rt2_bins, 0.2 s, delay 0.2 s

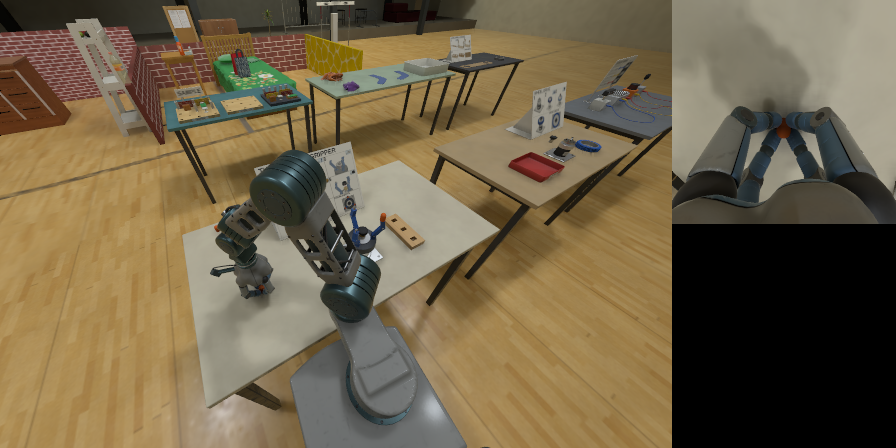R 450 217 23, 0 0 -100, 58 -81 0, 16, tips 0 -17 158, 17 0 158, 0 17 158, -18 0 158. Base. Head -24 47. Camera 14 131 722, 63 -28 -73, -40 -92 0

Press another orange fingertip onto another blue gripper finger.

0 128 128 143 128 128 128 255 128 128 128 128 128 128 128 128 128 128 128 128 128 128 128 128 128
